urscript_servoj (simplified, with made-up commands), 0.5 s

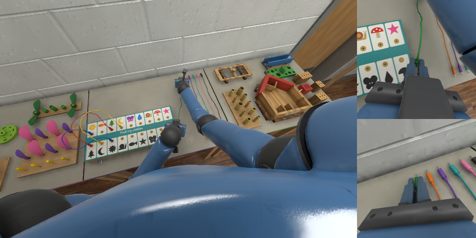R joints -7 32 45 -35 -22 -139, 792 -177 19, 85 -11 -51, -13 -99 -1, 11. L joints -52 -4 126 -17 -90 25, 384 -70 116, 54 -22 -81, -37 -93 1, 11. Torso joints 603. Base. Camera 93 -14 768, 45 -9 -89, -20 -98 0
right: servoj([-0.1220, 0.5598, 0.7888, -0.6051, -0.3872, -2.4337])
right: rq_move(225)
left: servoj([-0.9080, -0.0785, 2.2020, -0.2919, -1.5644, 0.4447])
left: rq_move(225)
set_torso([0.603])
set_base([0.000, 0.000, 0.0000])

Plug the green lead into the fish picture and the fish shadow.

right: servoj([-0.2734, 0.6052, 0.9709, -0.5251, -0.8836, -2.2891])
right: rq_move(255)
left: servoj([-0.9335, -0.2582, 2.3114, -0.4183, -1.3238, 0.6706])
left: rq_move(255)
set_base([0.000, 0.000, 0.0004])
